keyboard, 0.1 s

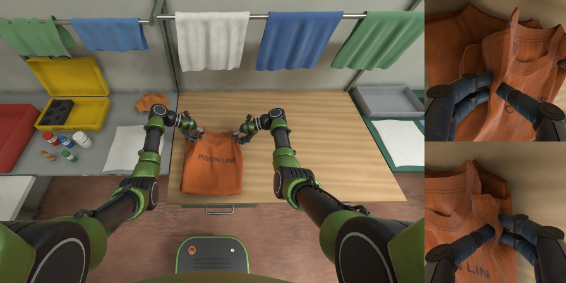R 129 827 523, -42 91 0, 91 42 0, 0, tips 0 -7 142, 12 10 145, -12 9 145. L -69 786 511, 42 91 0, 91 -42 0, 1, tips 0 8 142, 12 -10 145, -12 -11 145. Base. Head 0 58. Camera 1699, 0 85 53, 100 0 0

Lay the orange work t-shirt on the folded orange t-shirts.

R> j1 index 0 0 1 L> d2 r2 l3 x1
